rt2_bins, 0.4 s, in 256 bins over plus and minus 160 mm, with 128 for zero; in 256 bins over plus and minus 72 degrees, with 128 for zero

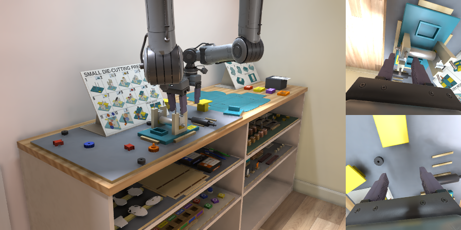R 364 -359 933, 0 0 -100, -100 6 0, 74. L 225 -91 971, 1 -20 -98, 100 4 0, 40. Base. Camera -496 834 1307, 60 -74 -30, -78 -63 0

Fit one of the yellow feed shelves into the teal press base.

0 127 63 131 128 128 128 54 131 191 128 135 128 178 145 128 128 128
